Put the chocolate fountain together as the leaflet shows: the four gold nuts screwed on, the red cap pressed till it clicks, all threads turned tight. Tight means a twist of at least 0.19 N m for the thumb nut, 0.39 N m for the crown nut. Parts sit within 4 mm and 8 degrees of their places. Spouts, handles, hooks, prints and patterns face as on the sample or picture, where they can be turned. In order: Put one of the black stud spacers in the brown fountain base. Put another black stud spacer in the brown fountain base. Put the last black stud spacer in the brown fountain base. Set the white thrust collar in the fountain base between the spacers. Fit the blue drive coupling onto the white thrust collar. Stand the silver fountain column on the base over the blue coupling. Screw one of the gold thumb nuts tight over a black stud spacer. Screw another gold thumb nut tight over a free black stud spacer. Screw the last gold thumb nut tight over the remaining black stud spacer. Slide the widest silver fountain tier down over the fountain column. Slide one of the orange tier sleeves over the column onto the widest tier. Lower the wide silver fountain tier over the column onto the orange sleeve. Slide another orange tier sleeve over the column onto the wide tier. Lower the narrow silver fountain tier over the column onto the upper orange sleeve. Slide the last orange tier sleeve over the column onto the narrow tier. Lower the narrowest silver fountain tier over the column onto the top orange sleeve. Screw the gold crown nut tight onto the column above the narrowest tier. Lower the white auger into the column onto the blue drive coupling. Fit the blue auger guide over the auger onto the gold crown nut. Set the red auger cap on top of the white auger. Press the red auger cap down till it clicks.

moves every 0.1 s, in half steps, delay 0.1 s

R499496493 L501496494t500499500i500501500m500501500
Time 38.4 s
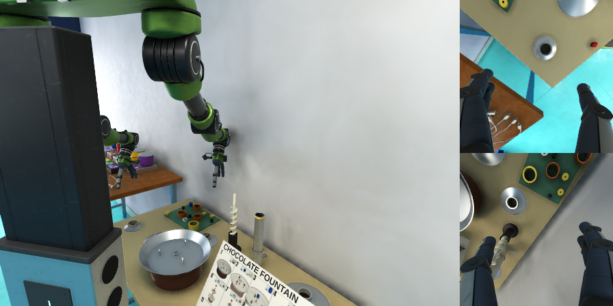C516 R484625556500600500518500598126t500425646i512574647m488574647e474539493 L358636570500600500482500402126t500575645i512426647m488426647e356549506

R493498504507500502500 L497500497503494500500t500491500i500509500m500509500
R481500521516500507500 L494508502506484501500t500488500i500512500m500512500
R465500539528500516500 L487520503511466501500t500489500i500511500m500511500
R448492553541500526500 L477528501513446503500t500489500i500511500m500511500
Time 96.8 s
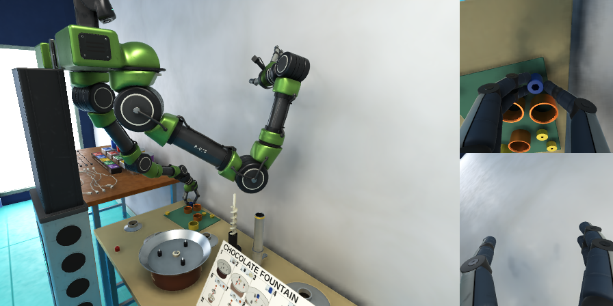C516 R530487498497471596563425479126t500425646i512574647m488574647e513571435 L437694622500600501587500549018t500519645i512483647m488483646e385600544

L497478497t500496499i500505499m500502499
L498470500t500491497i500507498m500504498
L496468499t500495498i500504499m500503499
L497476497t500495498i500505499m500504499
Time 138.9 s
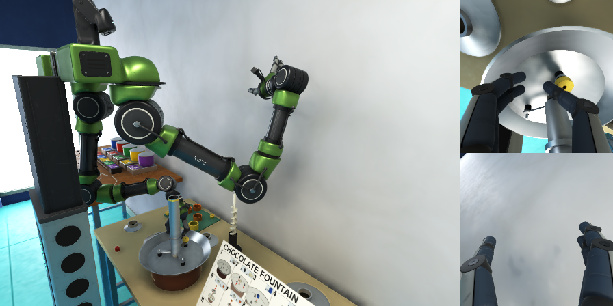C516 R530496498497471596563425479126t500425646i512574647m488574647e513579435 L442668494494599487589500454026t500519643i512475647m488475647e344620500

L523500514t500506502
L525500506t500507502
L527500500t500509502
L529500490t500511502
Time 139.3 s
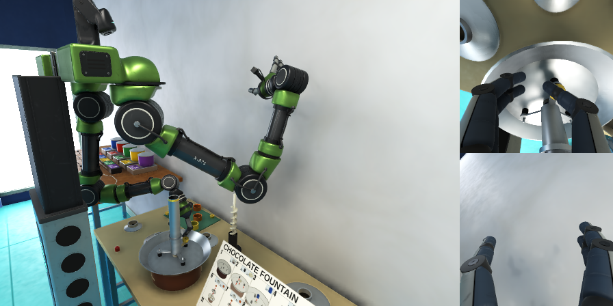C516 R530496498497471596563425479126t500425646i512574647m488574647e513579435 L445668497494599488589500455026t500519644i512475647m488475647e347621500

L527500482t500512503
L521500474t500513503
L512500468t500512502
L502500467
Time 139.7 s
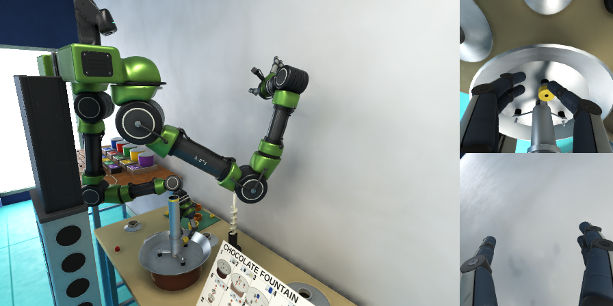C516 R530496498497471596563425479126t500425646i512574647m488574647e513579435 L450668495494599488589500455036t500529646i512475647m488475647e351621501

L495500470t500503500
L491498475t500497500
L485500478t500494499
L479500483t500494499
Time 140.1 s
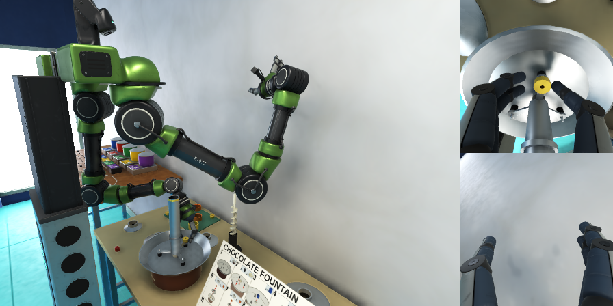C516 R530496497497471596563425479126t500425646i512574647m488574647e513579435 L449668490494599488589500455039t500532647i512475647m488475647e351621501

L475500486t500495499
L471500493t500495499
L467498498t500494499
L469498509
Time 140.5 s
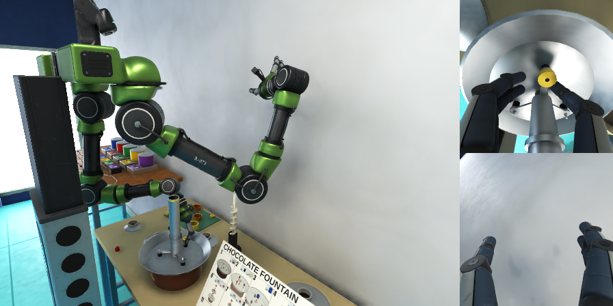C516 R530496497497471596563425479126t500425646i512574647m488574647e513579435 L446668488494599488589500455038t500530646i512475647m488475647e348621502

L472500516t500493499
L478500524t500492499
L484500531t500491498
L494500535t500492498
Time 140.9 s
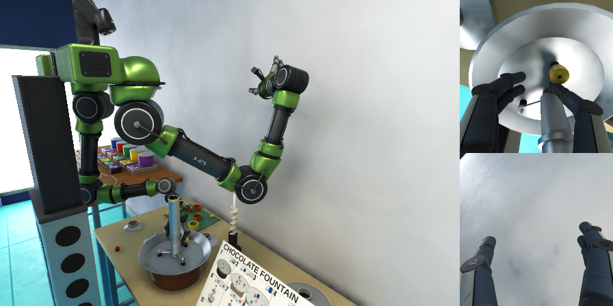C516 R530496497497470595563425479126t500425646i512574647m488574647e513579435 L442668489494599487589500454035t500527646i512475647m488475647e344620501

L501500539
L509500533
L512500528t500503501
L507498524t500505501
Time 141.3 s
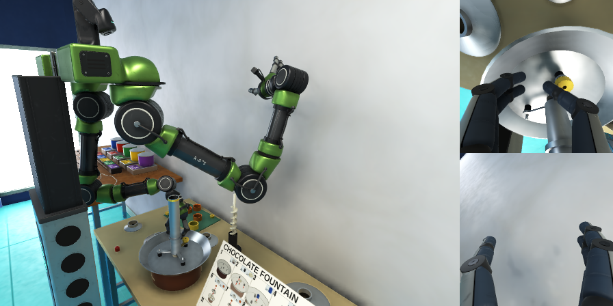C516 R530496498497471596563425479126t500425646i512574647m488574647e513579435 L442668494494599487589500454026t500519644i512475647m488475647e344620500

L501498523t500506502
L510498519t500507502
L525500516
L538500505t500502500
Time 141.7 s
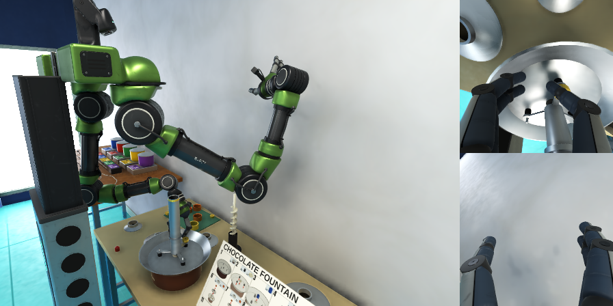C516 R530496497497471596563425479126t500425646i512574647m488574647e513579435 L443668498494599488589500455033t500525646i512475647m488475647e345620499

L545500492
L541498477
L533498465
L517498457
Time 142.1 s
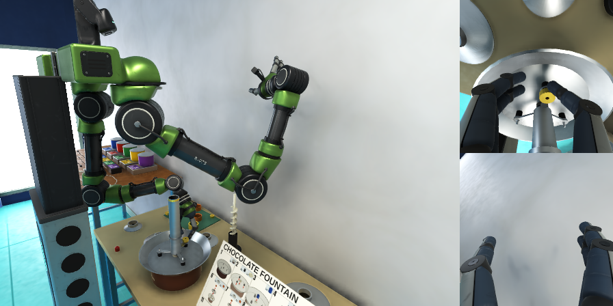C516 R530496498497471596563425479126t500425646i512574647m488574647e513579435 L450668496494599488589500455034t500526645i512475647m488475647e352621501

L505498452
L496500464
L495500478
hold
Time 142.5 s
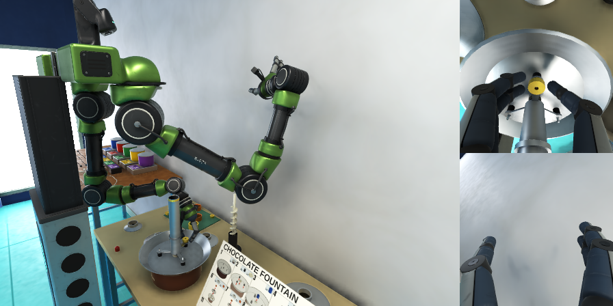C516 R530496497497471596563425479126t500425646i512574647m488574647e513579435 L452668490494599488589500455034t500526645i512475647m488475647e353621502

hold
hold
L500498502491488504500i500501500
L500498502482476508500t500496499i500504499m500503499
L501498504477466509500t500498500i500502500m500502500
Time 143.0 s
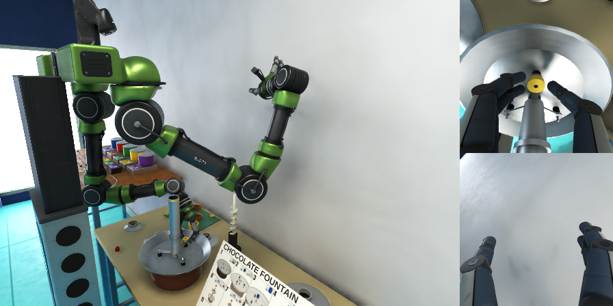C516 R530496497497471596563425479126t500425646i512574647m488574647e513579435 L452668489494599488589500455034t500526645i512475647m488475647e353621502

L499500504480464507500t500495499i500504499m500504499
L498502501487462503500t500501500i500499500m500499500
L498504501492464500500t500501500i500499500m500500501
L498502501496472499500m500499501
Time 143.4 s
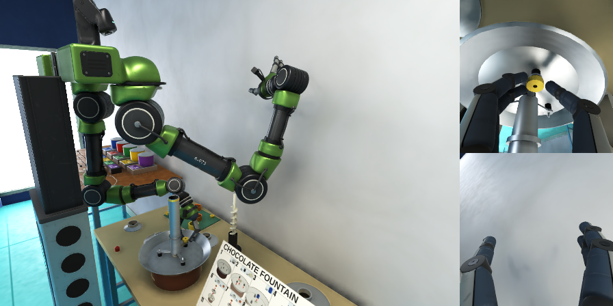C516 R530496497497471596563425479126t500425646i512574647m488574647e513579435 L452668489493597475596500473027t500523645i512479646m488478646e353621501

hold
Lt500500501
L496500499
hold
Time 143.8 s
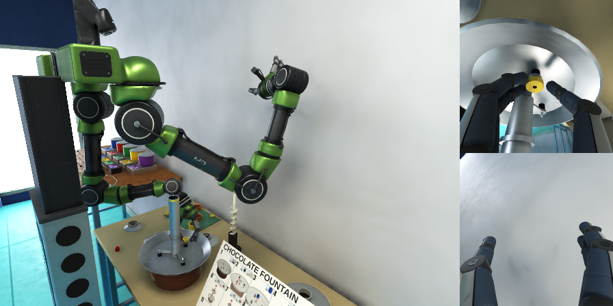C516 R530496497497471596563425479126t500425646i512574647m488574647e513579435 L452669489496596473599499485030t500524645i512477647m488477647e351621501

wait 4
L498500501
hold
hold
hold
L496500499500502500500t500494500i500505500m500506500
L496498499500504500500
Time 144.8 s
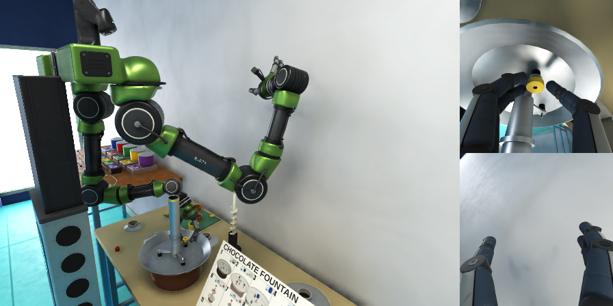C516 R530496497497471596563425479126t500425646i512574647m488574647e513579435 L452669489497596473599499485030t500524646i512477647m488477647e350621501

L498498500500506500500t500494500i500505500m500506500
L498498500500506500500i500505500m500506500
L498500500500506500500t500499500i500502500m500506500
L498500500500512500500t500486494i500510496m500510496
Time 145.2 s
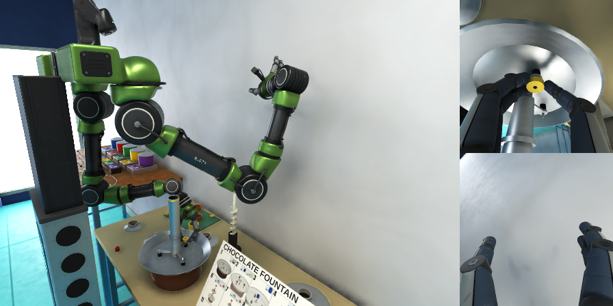C516 R530496497497471596563425479126t500425646i512574647m488574647e513579435 L452669489496596473598499482021t500519646i512481647m488482647e351621501

L498500500500538500500t500474487i500519492m500519491
L500500498502570500500t500465479i500527487m500527486
L500498498502606500500m500526487
L499498496500634500500
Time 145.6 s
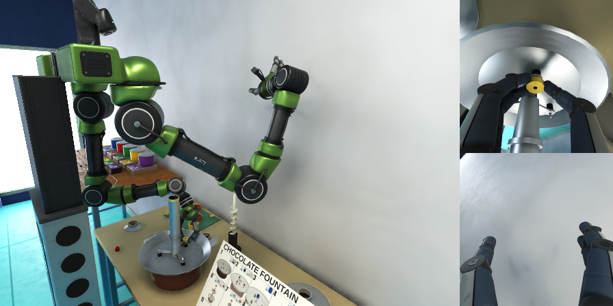C516 R530496497497471596563425479126t500425646i512574647m488574647e513579435 L452669489489596475592500461016t500517645i512483646m488484646e354621501

L499498496500650500500t500468481
L497498495498656501500
L497496495498646501500
L497496497498628501500
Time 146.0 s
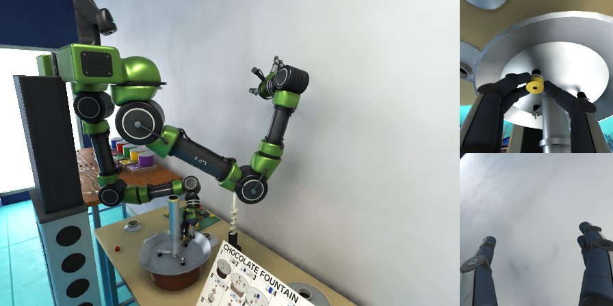C516 R530496497497471596563425479126t500425646i512574647m488574647e513579435 L452669489475596491539502408016t500517644i512483646m488484646e370621503

L497496497498588501500
L496496499498550501500
hold
hold
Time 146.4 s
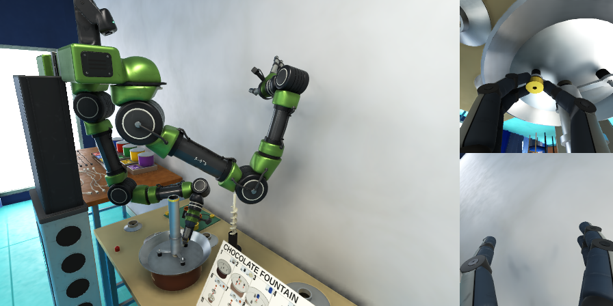C516 R530496497497471596563425479126t500425646i512574647m488574647e513579435 L452669488473596502494501400016t500517644i512483646m488484647e381620502

hold
hold
L496498501500498500500t500475488i500520492m500521491
L496498501500488500500t500491497i500507498m500507498
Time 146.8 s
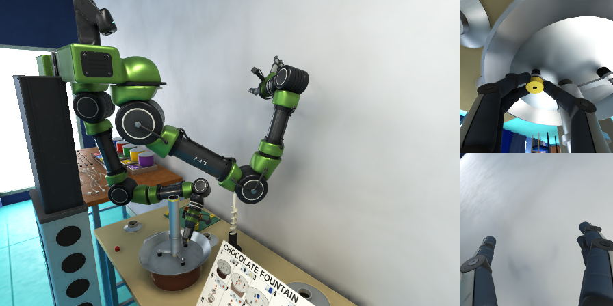C516 R530496497497471596563425479126t500425646i512574647m488574647e513579435 L452669488473596502493500400016t500517644i512483646m488484647e382620502

L497498503500456500500t500501500i500499500m500499500
L497498505500420500500t500502500i500498500m500498500
L497498505500388500500t500503500i500497500m500497500
L497498505498370500500t500503500i500496500m500497500
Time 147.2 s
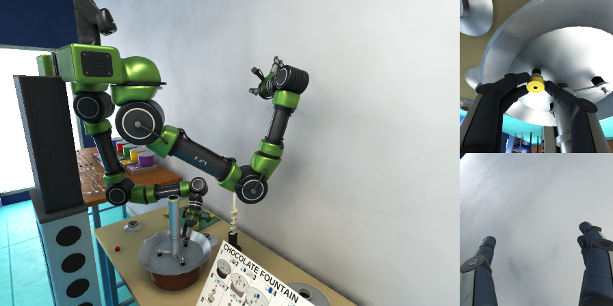C516 R530496497497471596563425479126t500425646i512574647m488574647e513579435 L452669489473596496518501402021t500520645i512481646m488482647e379620503

L497498505499362498500
L497498505499360498500t500501499i500499500
L495498505499362498500m500497500
L495498503499372498500i500499500
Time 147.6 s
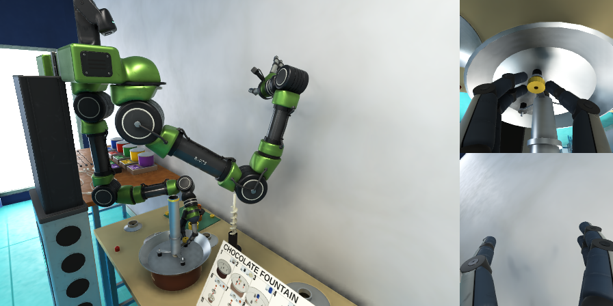C516 R530496498497471596563425479126t500425646i512574647m488574647e513579435 L452669489483596479579501439026t500522645i512478646m488479647e364622502

L496496501499408496500t500500501i500499500
Lt500500501
L498498500500478498500
Lt500501500
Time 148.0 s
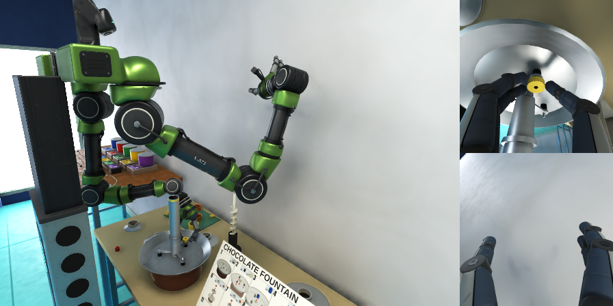C516 R530496497497471596563425479126t500425646i512574647m488574647e513579435 L452669489495596473598500481028t500523645i512477646m488477647e351621501

Lt500501500
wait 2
L498498501500502500500t500497500i500504500m500506499
L498498501500504500500t500496500
L498498500500506500500i500504500m500506499
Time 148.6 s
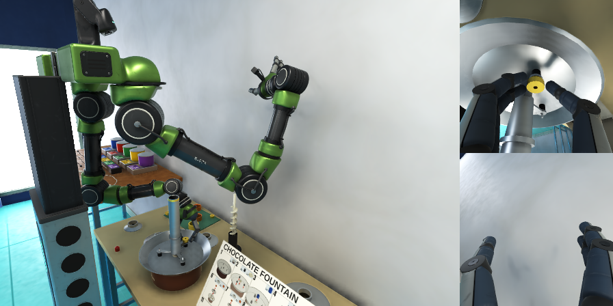C516 R530496497497471596563425479126t500425646i512574647m488574647e513579435 L452669489496596473599500485028t500523645i512478646m488478647e350621501

L498500500500506500500t500496500i500504500m500505500
L498500500500506500500t500501500i500504500m500499500
L498500500500512500500i500501500
L498500500500538500500t500488495i500509497m500510496
